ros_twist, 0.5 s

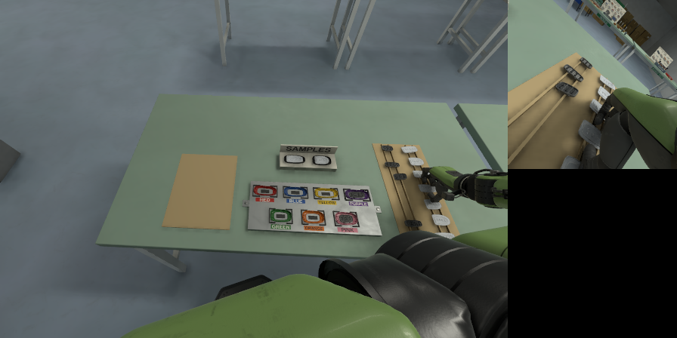R 276 -678 2, -3 -9 -100, 94 -34 0, 22, tips 17 21 106, 17 73 108, 7 43 74, -10 40 66. Base. Camera 117 -21 666, 52 -16 -84, -29 -96 0

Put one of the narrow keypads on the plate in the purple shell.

twist: {linear: {x: 0.000, y: 0.000, z: 0.000}, angular: {x: 0.00, y: 0.00, z: 0.00}}
gripper: {position: 0.011}
thumb: {thumb_x: 0.001, thumb_y: 0.015, thumb_z: -0.002}
index: {index_x: 0.002, index_y: -0.013, index_z: -0.002}
middle: {middle_x: 0.000, middle_y: 0.000, middle_z: -0.005}
ring: {ring_x: 0.000, ring_y: 0.000, ring_z: -0.006}
cmd_vel: {linear: {x: 0.000, y: 0.000}, angular: {z: 0.000}}
